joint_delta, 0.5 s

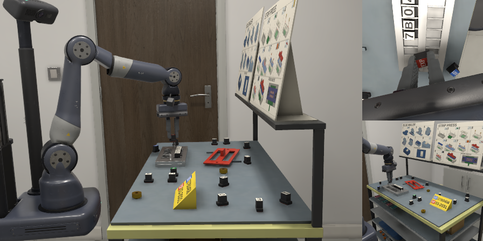R joints -16 20 82 0 78 97, 462 118 87, 0 1 -100, -99 -16 0, 18. Torso joints 363. Base. Camera 351 -1225 342, 11 98 -15, 99 -11 -4

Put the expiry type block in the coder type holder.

R475483542497474715492
